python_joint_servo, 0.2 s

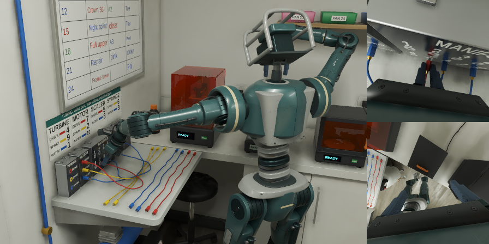R joints -12 133 44 109 139 -96 44, 333 -251 428, 0 0 -100, 0 -100 0, 110. L joints 48 81 -68 90 54 -56 70, 452 588 49, 33 37 -87, 74 -67 -1, 12. Torso joints 500. Base. Camera -1064 913 773, 85 -41 -33, -42 -91 2
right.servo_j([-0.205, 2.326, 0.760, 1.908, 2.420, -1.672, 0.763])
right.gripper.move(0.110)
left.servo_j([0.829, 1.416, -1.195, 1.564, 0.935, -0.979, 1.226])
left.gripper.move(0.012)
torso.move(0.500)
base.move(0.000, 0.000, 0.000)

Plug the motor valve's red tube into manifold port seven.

right.servo_j([-0.212, 2.334, 0.761, 1.902, 2.421, -1.669, 0.762])
left.servo_j([0.837, 1.390, -1.189, 1.506, 0.946, -0.967, 1.185])
left.gripper.move(0.000)
